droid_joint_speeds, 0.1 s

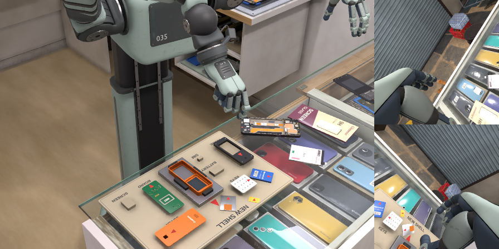R joints 138 21 62 106 61 -4 -10, 518 -72 220, 0 0 -100, 100 9 0, 29, tips 13 11 96, 13 69 97, 5 37 62, -8 34 55. L joints 161 51 54 109 76 -17 -36, 463 282 317, 0 0 -100, -100 0 0, 81, tips 13 10 103, 18 -89 104, 3 -89 105, -11 -90 102. Torso joints 757. Base. Camera 1192 -572 818, -69 40 -61, 50 87 0

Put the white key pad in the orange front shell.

[-0.50, -0.11, -0.17, -0.08, -0.27, 0.45, -0.16, 0.68, -0.001, 0.074, 0.038, 0.010, -0.088, 0.025, 0.010, 0.000, -0.015, 0.002, 0.000, -0.023, 0.02, -0.02, 0.01, -0.05, 0.02, -0.04, -0.03, 0.00, 0.000, 0.000, 0.000, 0.000, 0.000, 0.000, 0.000, 0.000, 0.000, 0.000, 0.000, 0.000, -0.017, 0.000, 0.000, 0.00]
